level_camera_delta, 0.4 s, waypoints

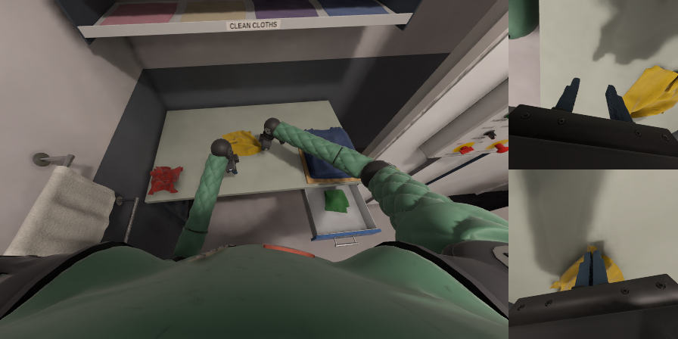R 56 825 666, -18 97 13, -14 11 -98, 3. L -107 770 483, 16 97 16, -21 -13 97, 45. Base. Head 0 58. Camera 1664, 0 85 52, 100 0 0

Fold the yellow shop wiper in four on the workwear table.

R527502450502486498497 L488502554500494498500 B500500500 E500499
